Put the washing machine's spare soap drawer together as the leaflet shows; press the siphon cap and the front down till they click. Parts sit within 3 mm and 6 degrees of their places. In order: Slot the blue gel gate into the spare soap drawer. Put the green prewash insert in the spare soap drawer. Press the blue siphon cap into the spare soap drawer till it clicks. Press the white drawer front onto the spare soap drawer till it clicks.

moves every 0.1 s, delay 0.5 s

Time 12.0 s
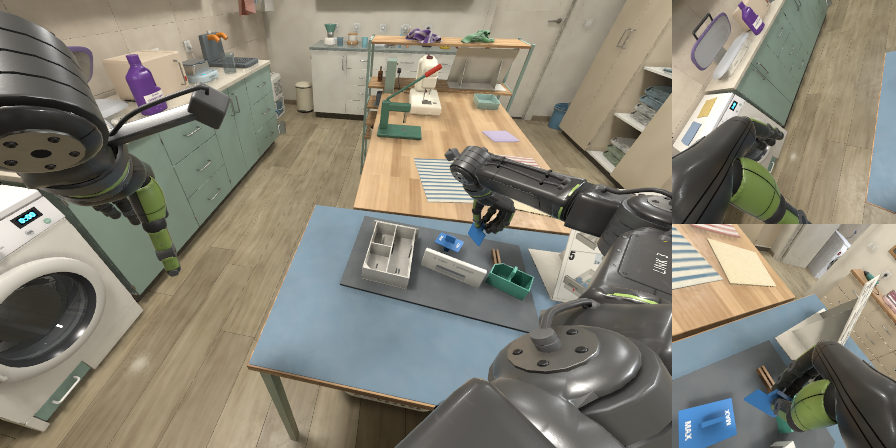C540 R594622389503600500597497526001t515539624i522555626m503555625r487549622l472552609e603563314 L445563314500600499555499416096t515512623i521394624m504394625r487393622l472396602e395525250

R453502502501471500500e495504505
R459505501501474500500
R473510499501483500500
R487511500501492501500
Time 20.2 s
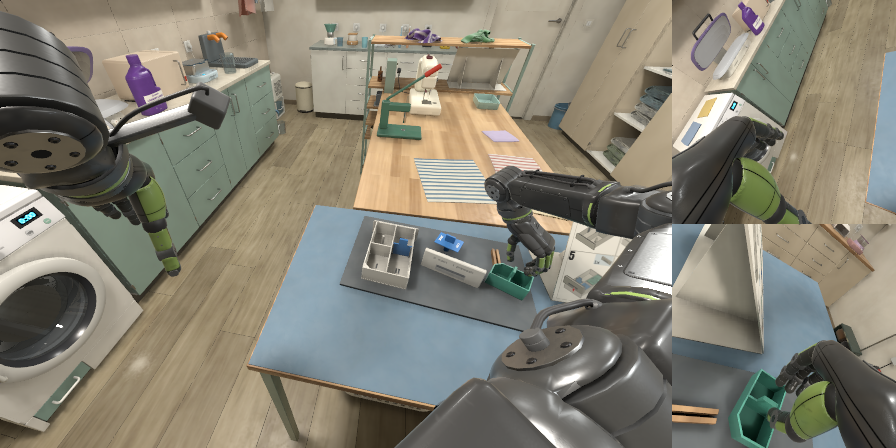C540 R615633365500600500579500439025t515527625i521567626m504567625r487568622l472570609e606557310 L445563314500600499555499416096t515512623i521394624m504394625r487393622l472396602e394525250

R499513498t501504499i500497499
R499514499t501507498i500496499m500498499
R499511499501500500500t500499500i501500500m500500501
R499508498t500503499i500498499m500499500
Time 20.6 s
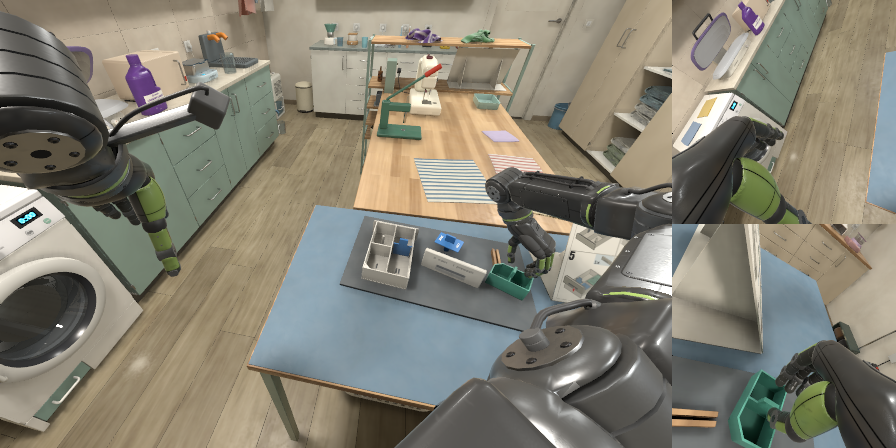C540 R616634364500600500578500438025t515527625i521567626m504567625r487568622l472570609e606558310 L445563314500600499555499416096t515512623i521394624m504394625r487393622l472396602e395525250

R499504498t500507498i500495499m500498499
Rt501510498i500494499m500497499
Ri500496499
Rt500501500i500499500r500495500l500495500
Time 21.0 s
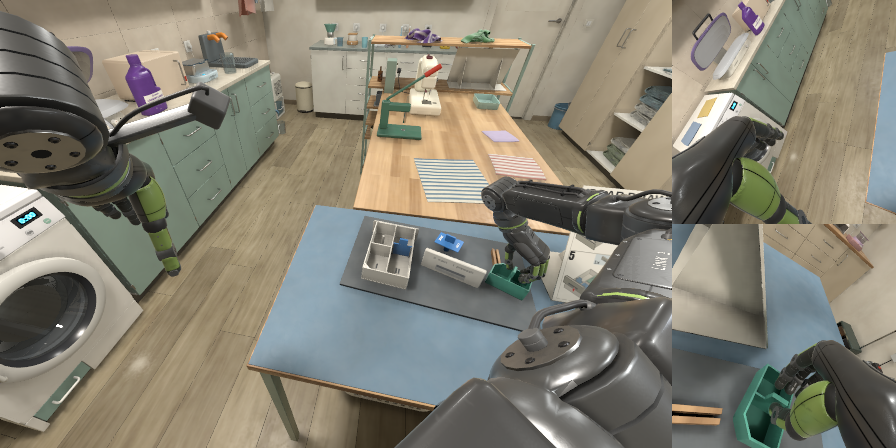C540 R616641364500600500578500438015t516533623i521563625m504565625r488564622l472566609e605561311 L445563314500600499555499416096t515512623i521394624m504394625r487393622l472396602e395525250

Rt500503499i500497499m500498500
hold
Rt500505499i500496499m500498500r500497500l501497500
hold
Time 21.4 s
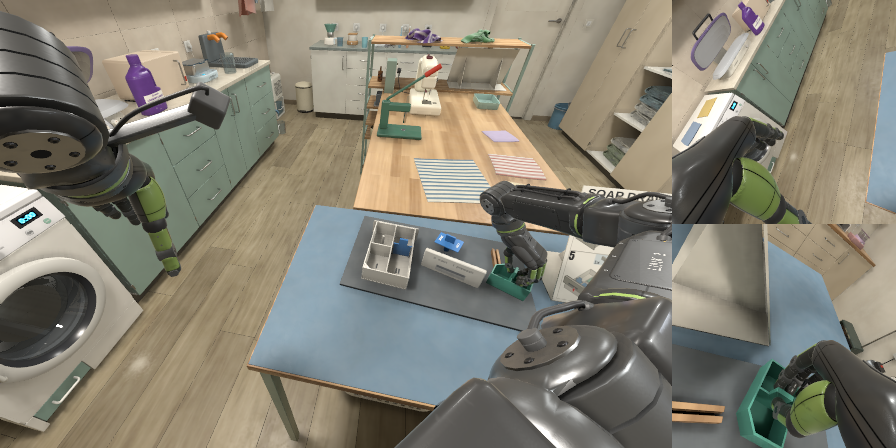C540 R616643364500600500578500438006t516540622i521558624m504563624r488564622l472566609e605562311 L445563314500600499555499416096t515512623i521394624m504394625r487393622l472396602e395525250

Ri499495499m500499500r500498500
Rt501505498m500498500r500498500l500498500
R500497499t501506498i499494499
R500488499r500498500
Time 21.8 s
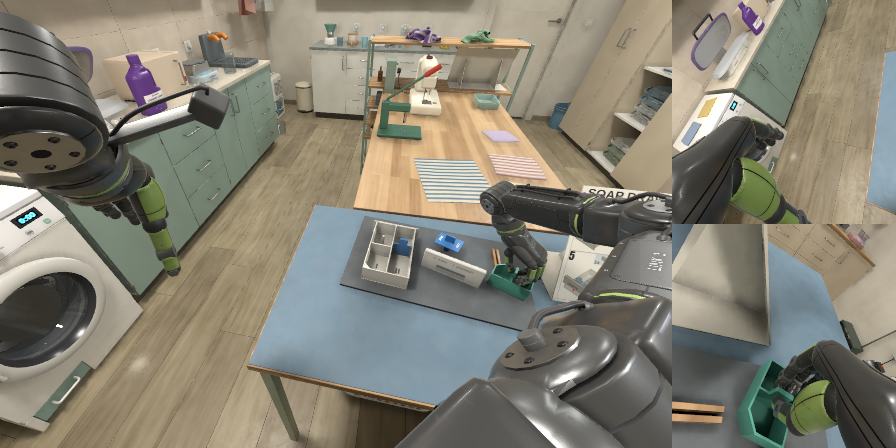C540 R616643364500600500578500438004t516540622i521558624m504561624r488559622l472561609e604562311 L445563314500600499555499416096t515512623i521394624m504394625r487393622l472396602e395525250

R499475499t501507498i500494498m500498499l500499500
R497459499500499500500i500494498l500499500
R494450499500496500500m500497499r500499500
R483457500500489500500i500493498l500499500
R470470503500481500500t501507498
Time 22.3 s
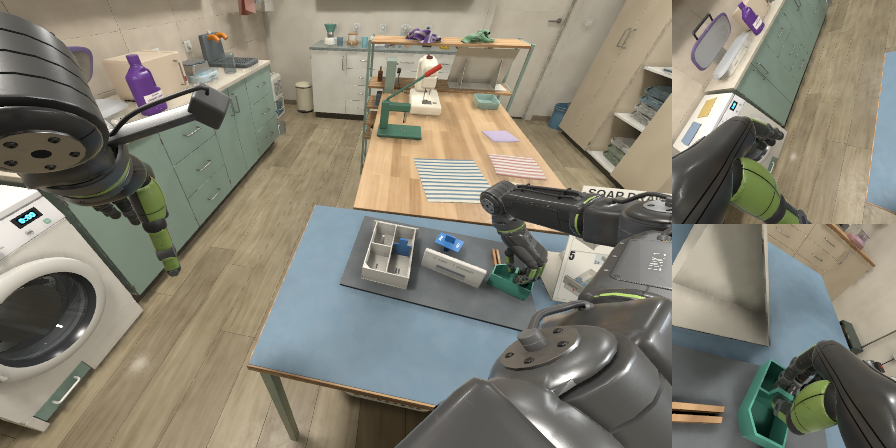C540 R616642364500600500578500438003t516541622i520558625m504559625r487556622l473558609e604562311 L445563314500600499555499416096t515512623i521394624m504394625r487393622l472396602e395525250

R460485506499475499500l500499500
R454495507499471499500t501508497r500499500
R451500507500470499500
R451499507500470499500
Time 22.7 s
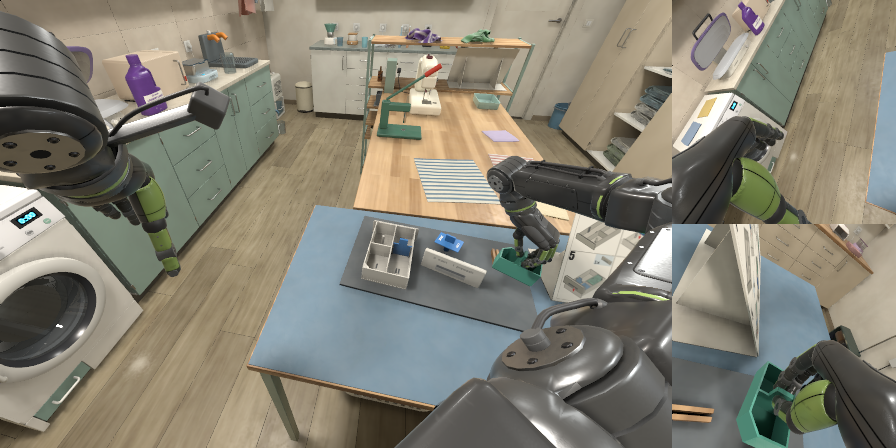C540 R614627364500600500580500440002t516541622i521557625m504559624r487555622l472557609e607554308 L445563314500600499555499416096t515512623i521394624m504394625r487393622l472396602e394525250

R452499506500469499500
R452499506500469500500
R452499506500470500500
R452499507501470499500
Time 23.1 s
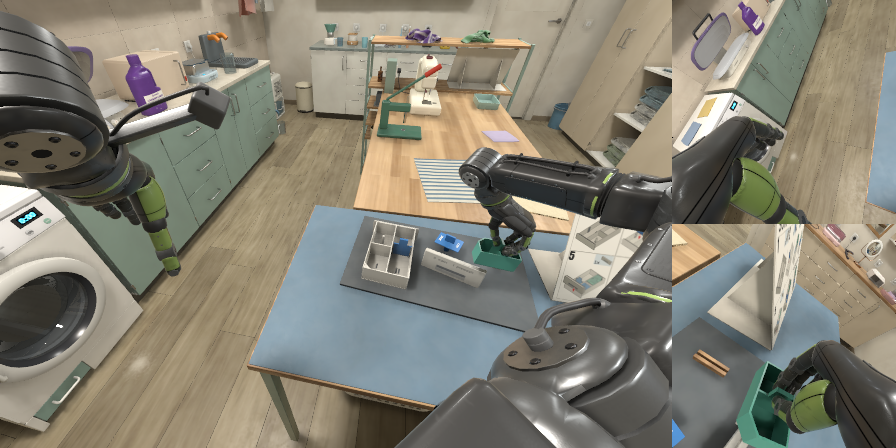C540 R596619367502600500597498477002t516541622i521557625m504559625r487554622l472556609e607553308 L445563314500600499555499416096t515512623i521394624m504394625r487393622l472396602e395525250

R452499507501470499500e489514511
R452499506501470500500e489512510
R452498506501469500500
R453499506500469499500
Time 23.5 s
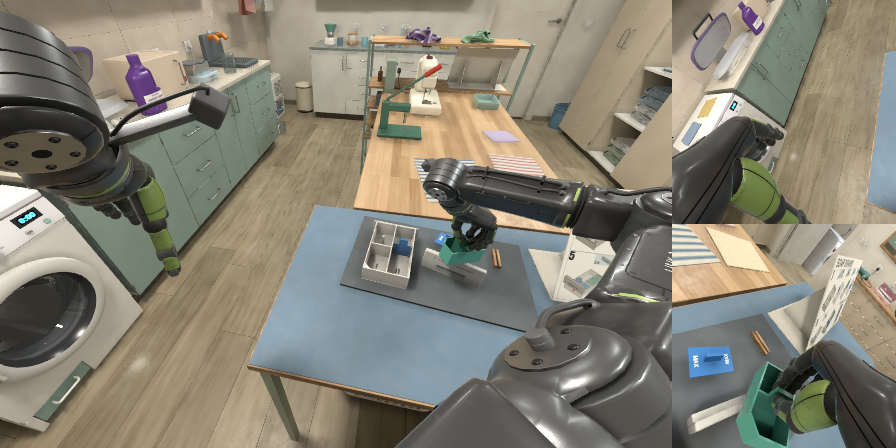C540 R575619371503600501597497523002t516541622i521557625m504559625r488554622l472556609e604560312 L445563314500600499555499416096t515512623i521394624m504394625r487393622l472396602e395525250

R453499506501470499500
R454501506501471500500
R461509505501476500500
R472518503501482501500
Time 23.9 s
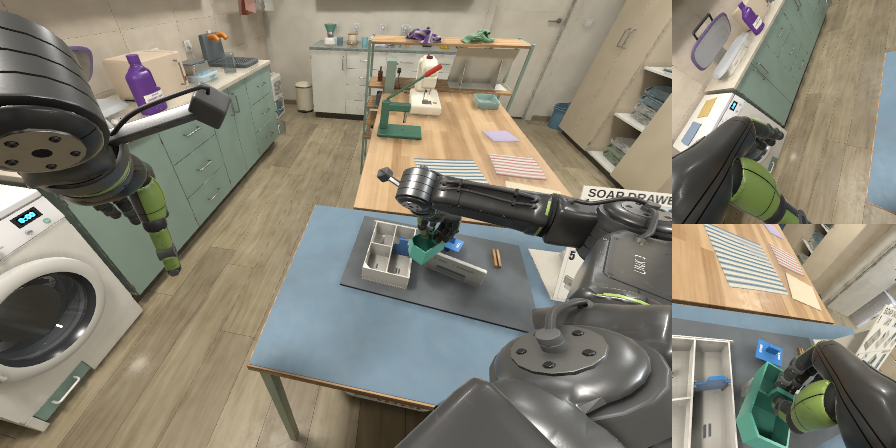C540 R554619374503600503576495564002t516541622i521557625m504559625r488554622l472556609e600567317 L445563314500600499555499416096t515512623i521394624m504394625r487393622l472396602e395525250

R485519501501490501500t501509497i499492497l500499500
R496515499
R500508498500500500500
hold
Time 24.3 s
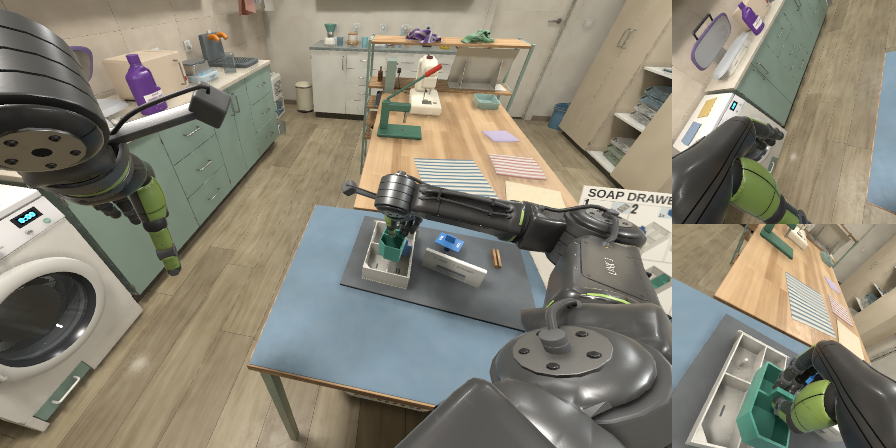C540 R534620378503600505541494591002t516541622i521557625m504559625r488554622l472556609e594573321 L445563314500600499555499416096t515512623i521394624m504394625r487393622l472396602e395525250

R500499499
hold
hold
R500499498502501501500
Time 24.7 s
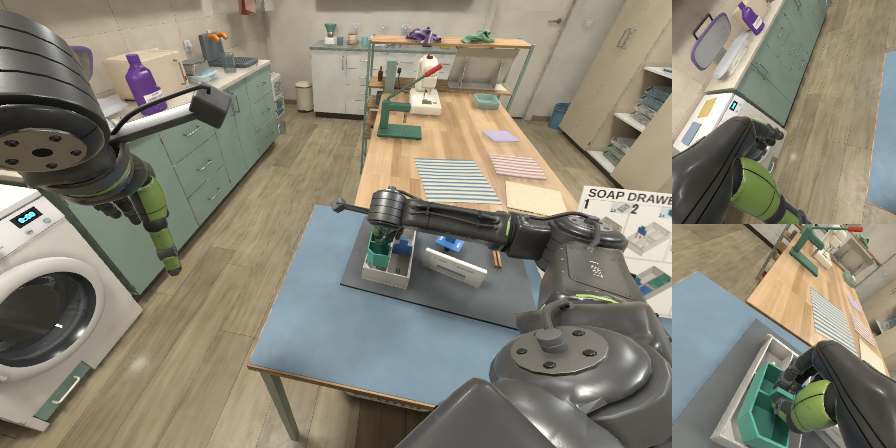C540 R528627379502600506529493596002t516541622i521557625m504559625r488554622l472555609e591577322 L445563314500600499555499416096t515512623i521394624m504394625r487393622l472396602e395525250

R500499498503503502500
R500499498504504502500
R500499498504504501500
R500502498
R500504498
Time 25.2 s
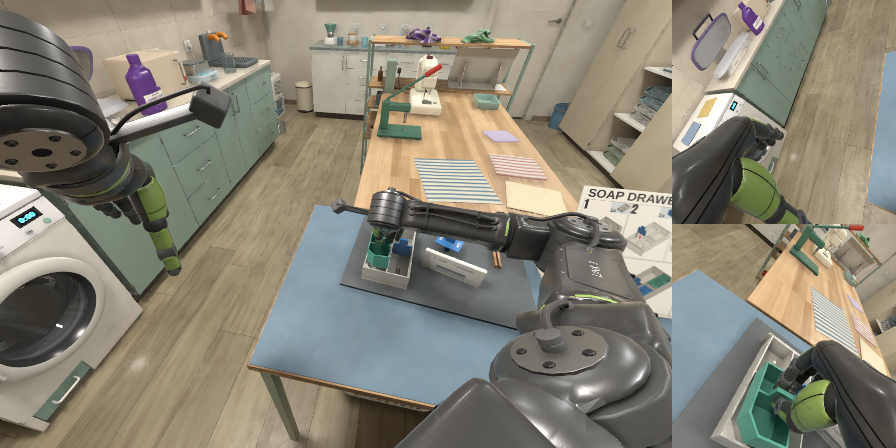C540 R528628379502600506529494595002t516541622i520557625m504559625r488554622l472555609e591578322 L445563314500600499555499416096t515512623i521394624m504394625r487393622l472396602e395525250

R500504499
R500504499
R500504499
R500504499
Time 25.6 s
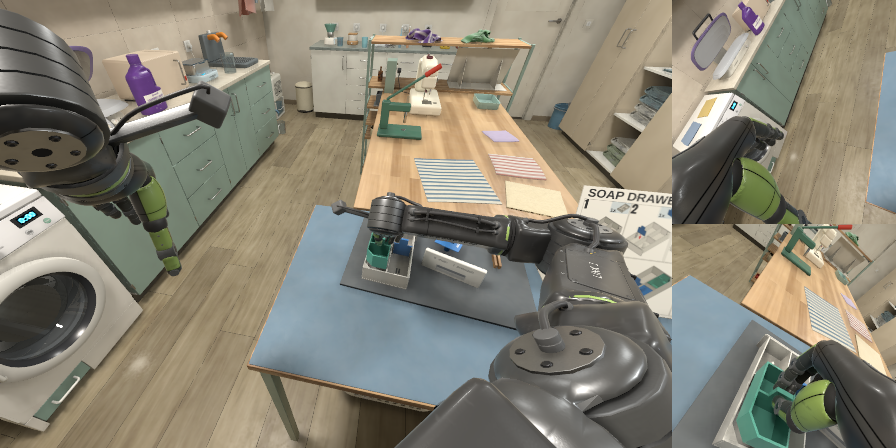C540 R528628379500599511534490593002t516541622i520557625m504559625r488554622l472555609e591578321 L445563314500600499555499416096t515512623i521394624m504394625r487393622l472396602e395525250

R500504498
R500504498
R500504499m500498500
R500504499
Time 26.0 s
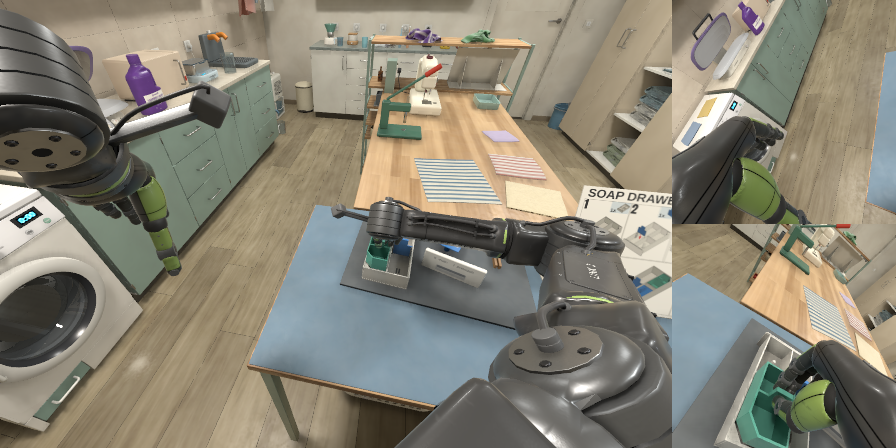C540 R528631379500599511534489593002t516541622i520557625m504559625r488554622l472555609e591579321 L445563314500600499555499416096t515512623i521394624m504394625r487393622l472396602e395525250

R500504498
R499504498
R499504499
R500503499
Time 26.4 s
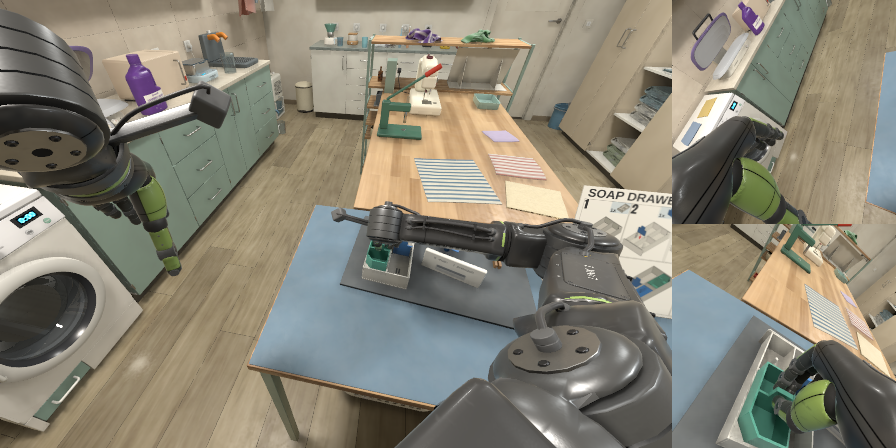C540 R528633379500599511534489593002t516541622i520557625m504559625r488554622l472555609e591580321 L445563314500600499555499416096t515512623i521394624m504394625r487393622l472396602e395525250

R500503499
R500504499
R500504499
R500504498
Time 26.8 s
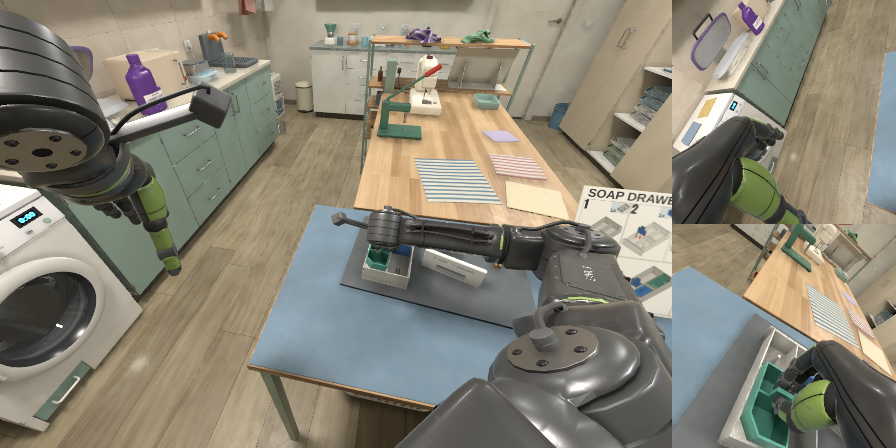C540 R528636379500599511534489593002t515541622i520557625m504559625r488554622l472555609e591581321 L445563314500600499555499416096t515512623i521394624m504394625r487393622l472396602e395525250

R499504498
R499504499
R500504499
R500504499
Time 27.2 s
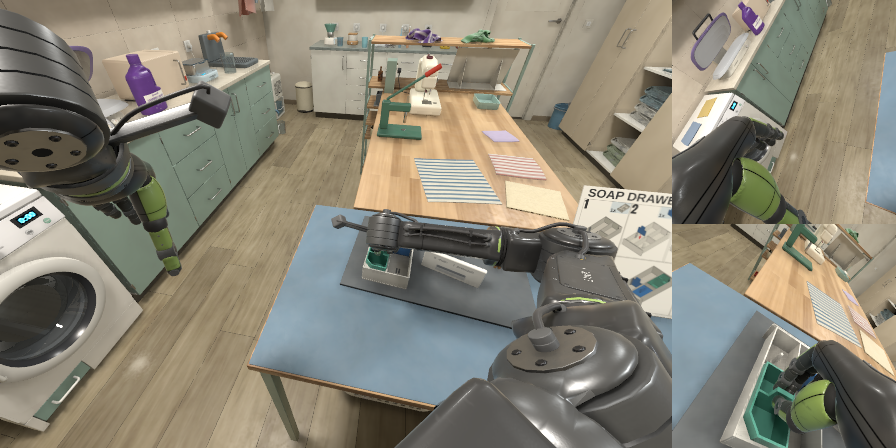C540 R528638379500599511534489593002t515541622i520557625m504559625r488554622l472555609e591582321 L445563314500600499555499416096t515512623i521394624m504394625r487393622l472396602e395525250

R500504499
R500498499
hold
hold
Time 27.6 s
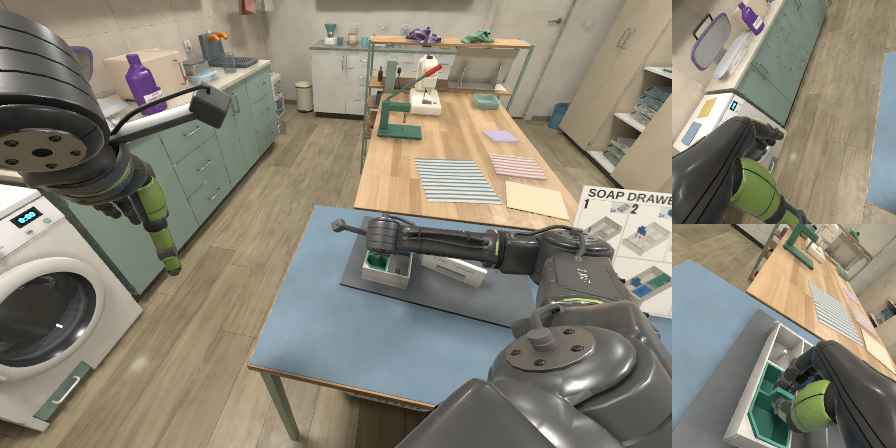C540 R528640379500599511534489593002t515541622i520557625m504559625r488554622l472555609e590583320 L445563314500600499555499416096t515512623i521394624m504394625r487393622l472396602e395525250

hold
hold
hold
Rt501505499i500496499m500499500
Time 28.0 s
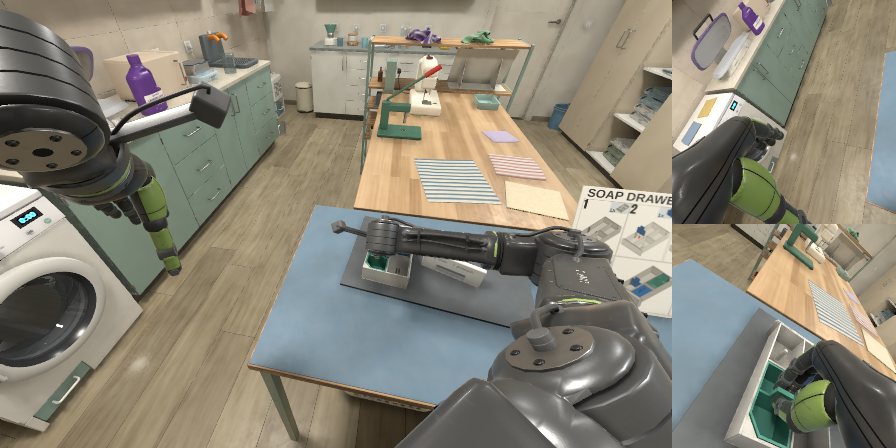C540 R528641379500599512534489593002t515541622i520557625m504559625r488554622l472555609e590583321 L445563315500600499555499416096t515512623i521394624m504394625r487393622l472396602e395525251

Rt499500500i500499500m500499500
Rt500498500i500502500m500502500r500502500l500502500
Rt500497500i500503500m500503500r500504500l500504500
Rr500503500l500503500
Rm500502500
Rt500498501i500501500r500506500l500507500
Rt500496501i500501500
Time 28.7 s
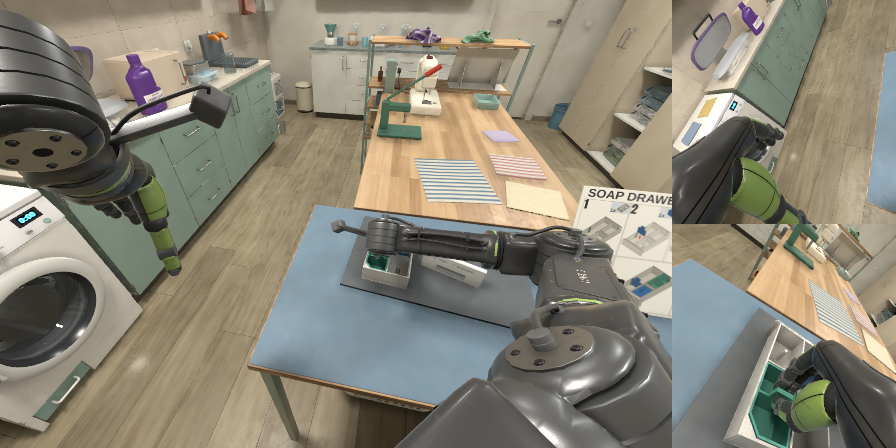C540 R528641379500599511534489593003t515540623i521558625m504559626r488554622l472555609e590583320 L445563314500600499555499416096t515512623i521394624m504394625r487393622l472396602e395525250

R500493498t500496501l500505500
R500482498t500497501
R510475502500502500500t500492500i500506500m500505499r500506500l500506500
R528474508498504500500t500493500m500505500
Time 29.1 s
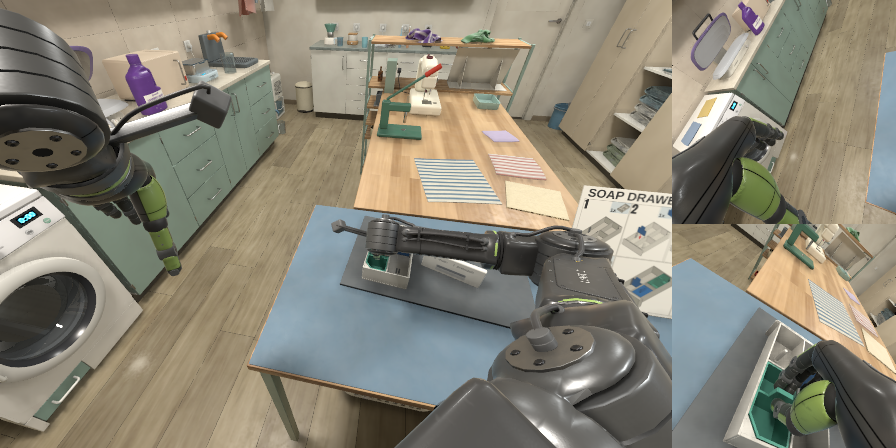C540 R528641379500599511534489593008t515537623i521560625m504562626r487557622l472558609e590583320 L445563314500600499555499416096t515512623i521394624m504394625r487393622l472396602e395525250

R543481513497506501500m500504500
R551491516497508501500l500501500
R554498517497508500500
R554500517497508500500
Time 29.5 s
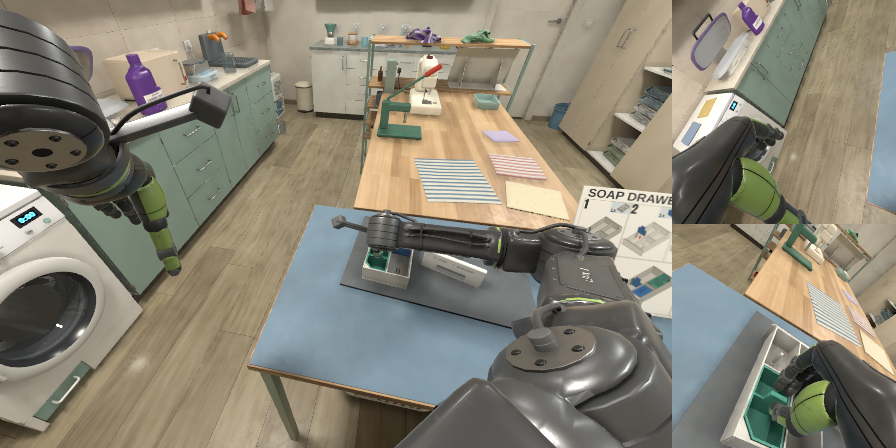C540 R529636379500599512535489593014t515533624i521561625m504562626r487563622l472565609e591582320 L445563314500600499555499416096t515512623i521394624m504394625r487393622l472396602e395525250

R553500517497508500500
R553500517498508500500
R551501515498508500500
R547503514498507500500
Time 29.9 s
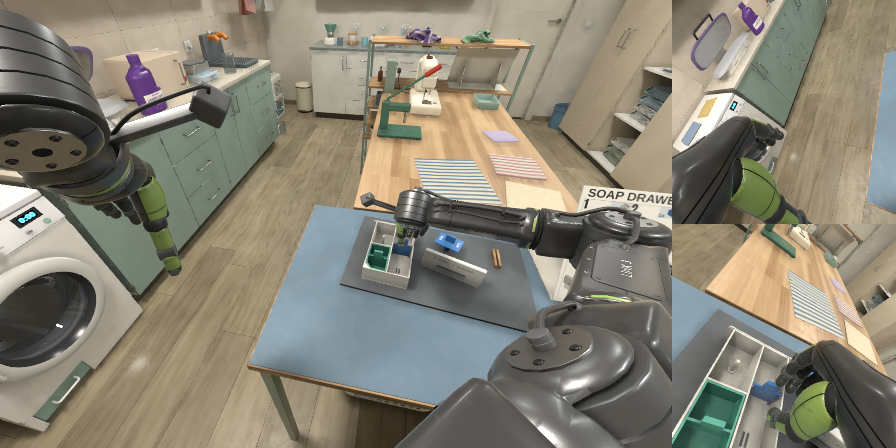C540 R545631384500600508543493590025t515527624i521567625m504567625r487568622l472570609e599571317 L445563314500600499555499416096t515512623i521394624m504394625r487393622l472396602e395525250

R536505510498505500500
R521506505499503500500
R509505502500502500500
hold
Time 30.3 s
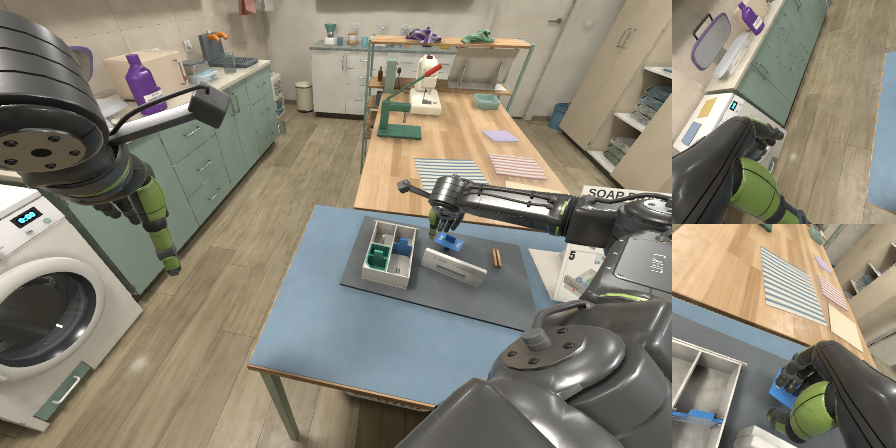C540 R571632393500600503555498584025t515527624i521567625m504567625r487568622l472570609e604563313 L445563314500600499555499416096t515512623i521394624m504394625r487393622l472396602e395525250

R500499499
hold
hold
R500504498t500502500i500499500m500499500r500496500l500496500
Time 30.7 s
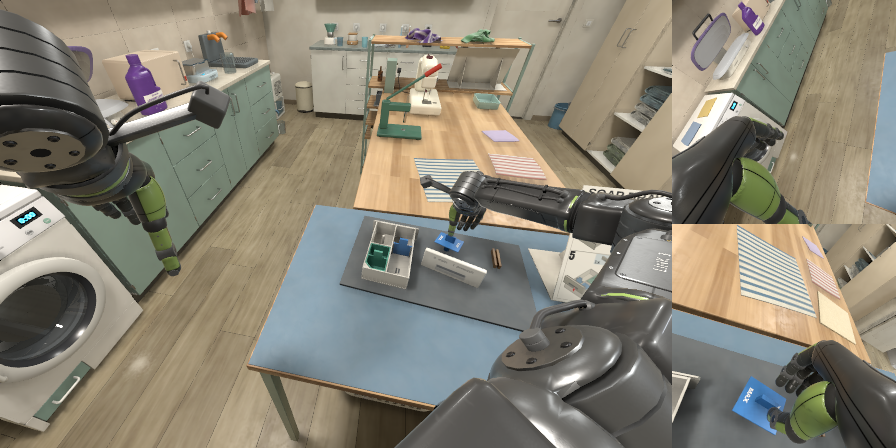C540 R584635397500600500560500580025t515527624i521567625m504567625r487568622l472570609e604562312 L445563314500600499555499416096t515512623i521394624m504394625r487393622l472396602e395525250

R499509498500499500500t501506499i500497499m500498499
R499512498t500502500i500499500m500499500
R499513498t500506499i500497500m500498500
R500511498t500499500i500501500m501500500
R500508498t500506499i500497499m500498499
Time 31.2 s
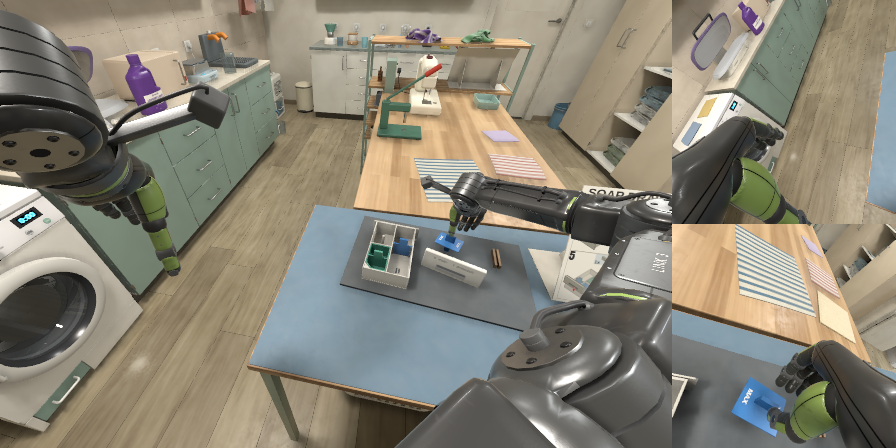C540 R585635397500600500560500580025t515527624i521567625m504567625r487568622l472570609e604562312 L445563314500600499555499416096t515512623i521394624m504394625r487393622l472396602e395525250

Rt500499500i500499500m500499500
Rt500505499i500496500m500498500
R500498499t501509498i500495499m500497500
Rt500501501i500497500m500496500r500494500l500495500
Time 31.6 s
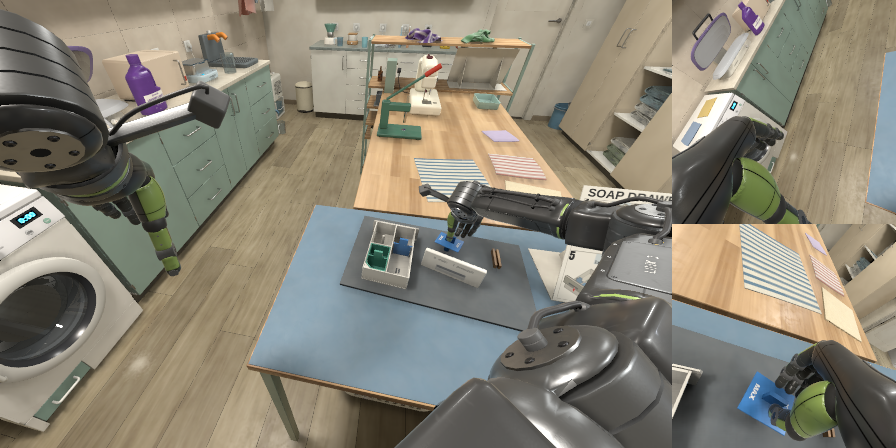C540 R585641397500600500560500580018t515532624i521564625m504565625r487564622l472566609e603564313 L445563314500600499555499416096t515512623i521394624m504394625r487393622l472396602e395525250

Ri500498501m500496501
Rt499493502m500496500r500494500l500495500
Ri500496500m500495500r500494499l501494500
Ri500495500m500495500r500494500
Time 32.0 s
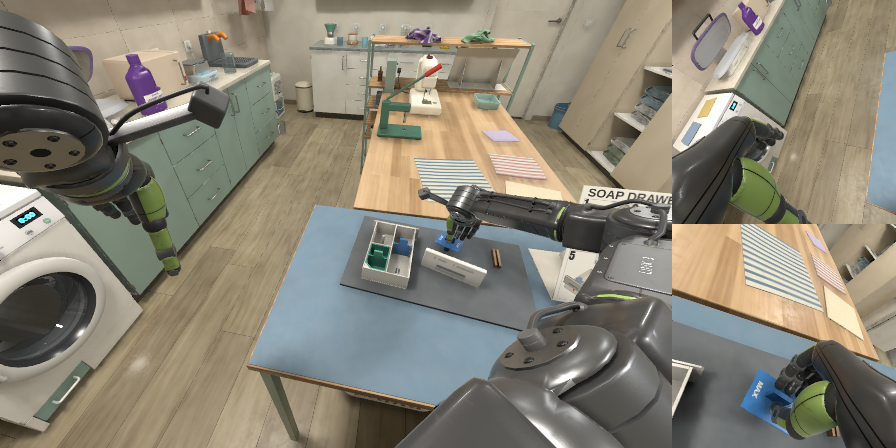C540 R585643397500600500560500580013t515534623i521562625m504564625r487564622l472566609e603566313 L445563314500600499555499416096t515512623i521394624m504394625r487393622l472396602e395525250

Ri500495500m500495500r500494500l500494500
Ri500495500m500495500l500496500
Rt500503500i500499500m500500499r500497500l500496500
Rt501508498i500497498m500499499l500497500
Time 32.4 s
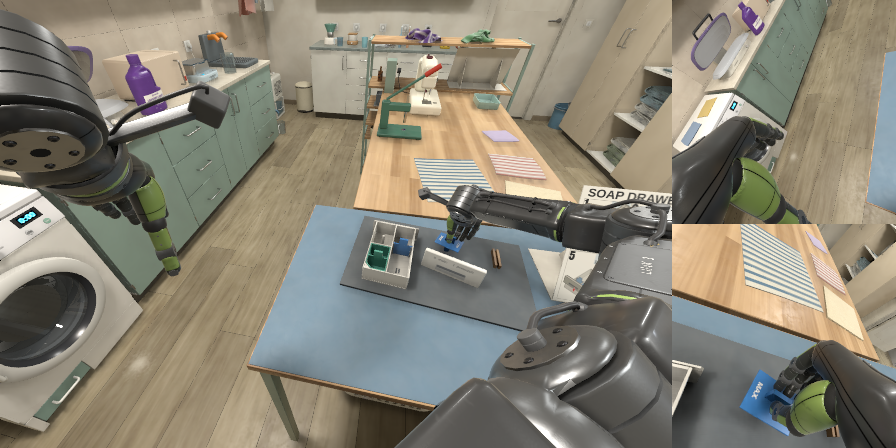C540 R585643397500600500560500580010t515534624i521559625m504559625r487558622l472561609e603566313 L445563314500600499555499416096t515512623i521394624m504394625r487393622l472396602e395525250

Rt501513496i500495497m500498498
Rt501513495i500494497
Rt501511497m500497499
Rt501510497i499492497m500496498r500499500
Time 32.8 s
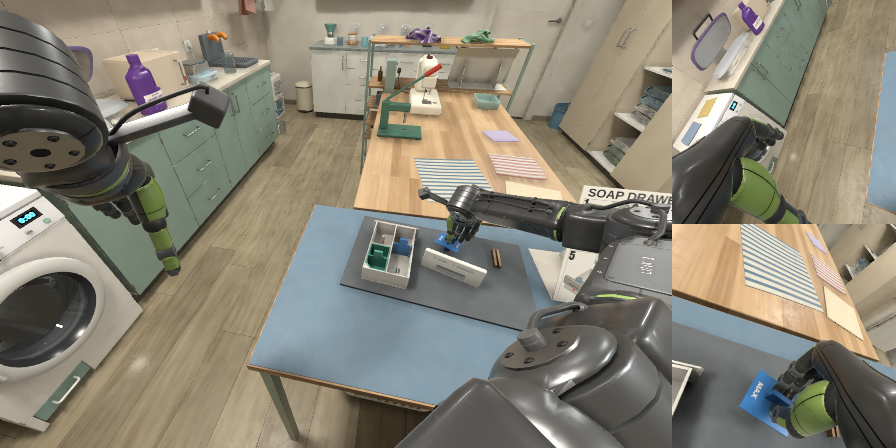C540 R585643397500600500560500580007t515531624i521554626m504553626r487551622l472554609e603566313 L445563314500600499555499416096t515512623i521394624m504394625r487393622l472396602e395525250

hold
Rt501510497m501495498r500498500l500499500
hold
hold
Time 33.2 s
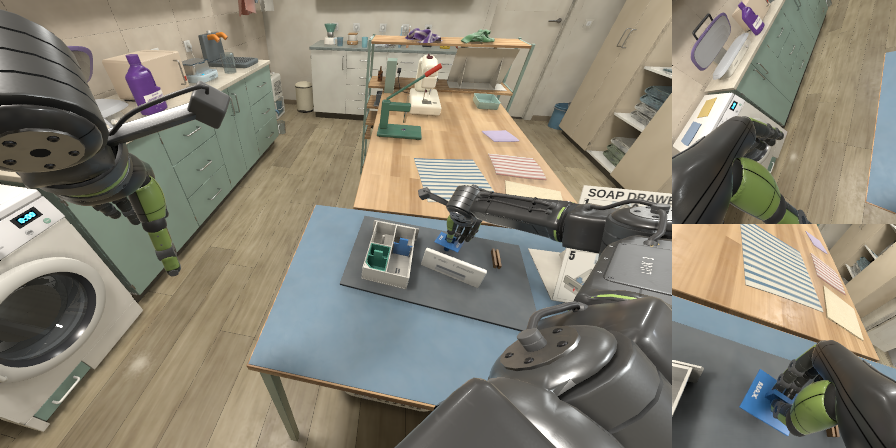C540 R585643397500600500560500580002t515537623i521554625m504554625r487550622l472551609e603566313 L445563314500600499555499416096t515512623i521394624m504394625r487393622l472396602e395525250

R499486499
R498472499500499500500
R492460499501492500500
R484456500501482500500
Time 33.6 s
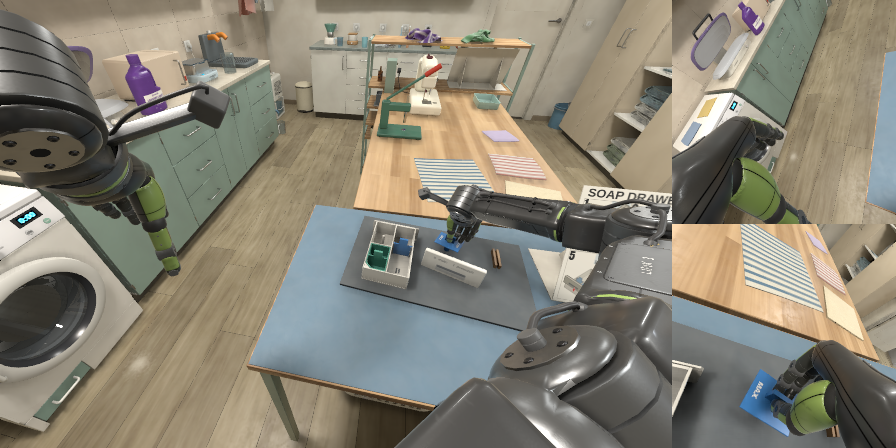C540 R585643397500600500560500580001t515537623i520553625m504554625r487549622l472551609e603566313 L445563314500600499555499416096t515512623i521394624m504394625r487393622l472396602e395525250

R475469501501472500500
R469486502501465499500
R466496502501462499500
R466498502501461500500
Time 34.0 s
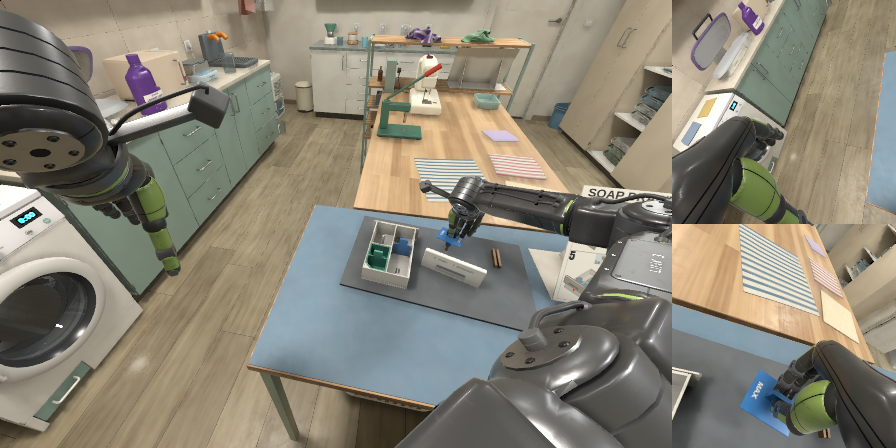C540 R584636397500600500558500581001t515536624i520553625m505553625r487548622l472550609e604563312 L445563314500600499555499416096t515512623i521394624m504394625r487393622l472396602e395525250

R467499502501462501500
R467499502501463501500
R467499501501463501500
R467498501501463501500
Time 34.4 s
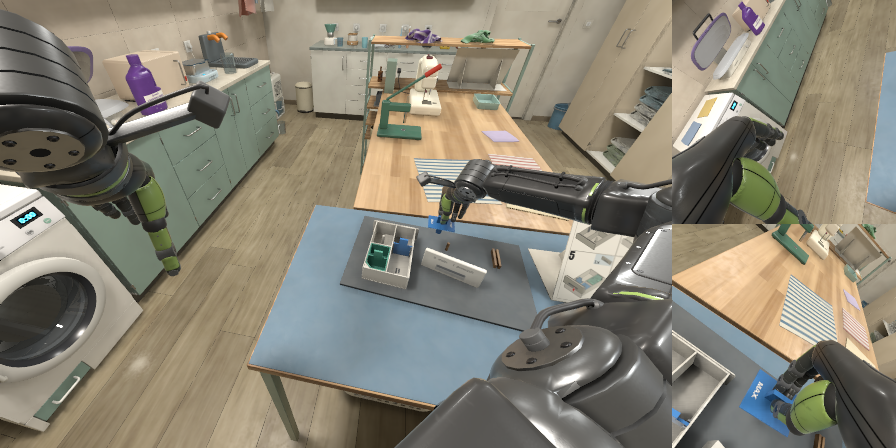C540 R573625398501600502517498599001t515536624i520553625m505553625r487548622l472550609e606556310 L445563314500600499555499416096t515512623i521394624m504394625r487393622l472396602e395525250

R467499501501462501500e482526517
R466499502501461501500
R467502502501463501500
R470506501501466501500
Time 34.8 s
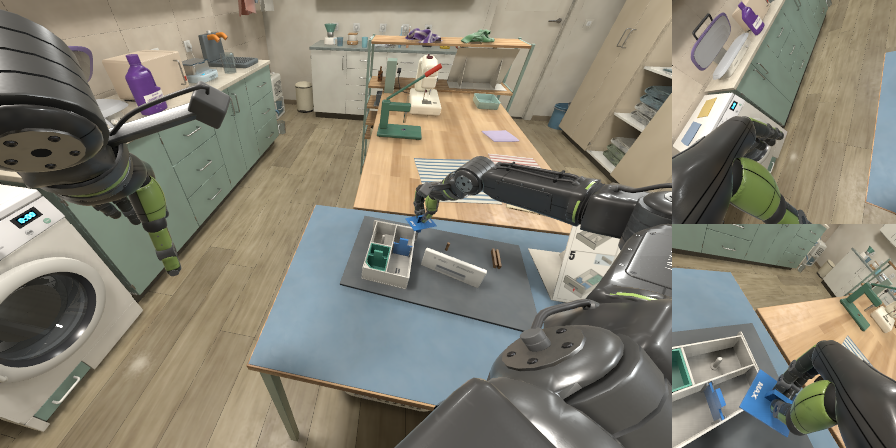C540 R560625399499600502468497595001t515536624i520553625m505553625r487548622l472550609e605559311 L445563314500600499555499416096t515512623i521394624m504394625r487393622l472396602e395525250

R479508500501475501500
R488511498501487500500
R496508498500495499500
R500502498
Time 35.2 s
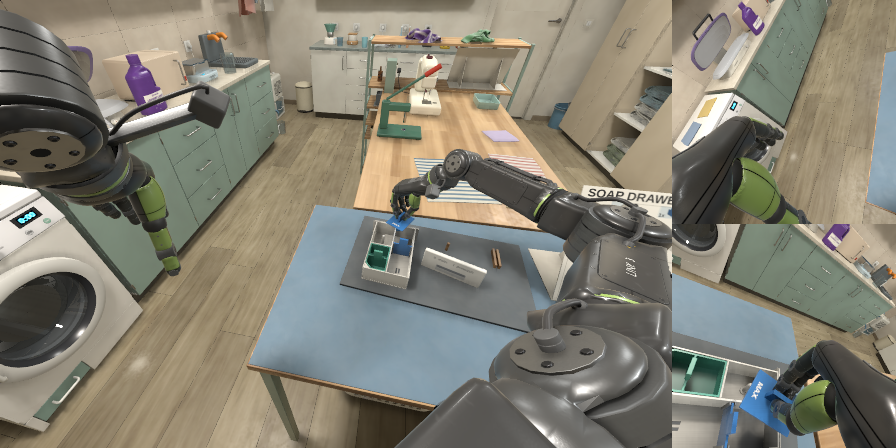C540 R544625401496600502418495557001t515536624i520553625m505553625r487548622l472550609e597570318 L445563314500600499555499416096t515512623i521394624m504394625r487393622l472396602e395525250

hold
Rt501511496i500493498m500495498
hold
R499499499501500499500
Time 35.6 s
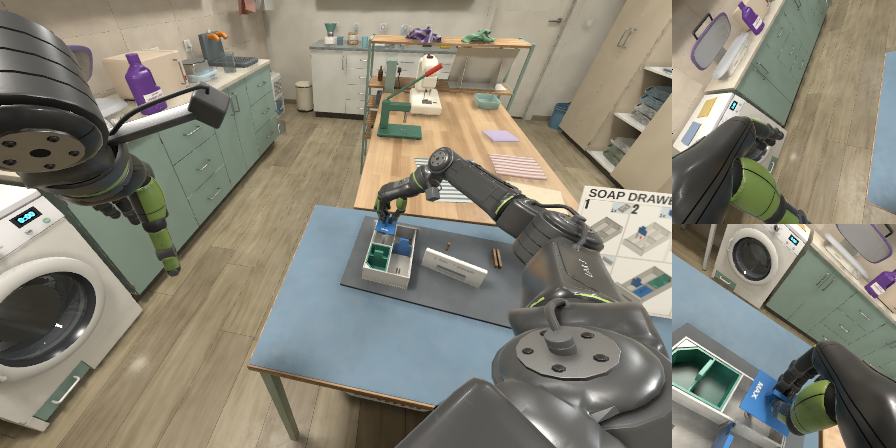C540 R536630402495600502405494529001t515536624i520553625m505553625r487548622l472550609e586578325 L445563314500600499555499416096t515512623i521394624m504394625r487393622l472396602e395525250

R499500500501499498500
R499500501501499497500
R499501501501499496500
R499502500
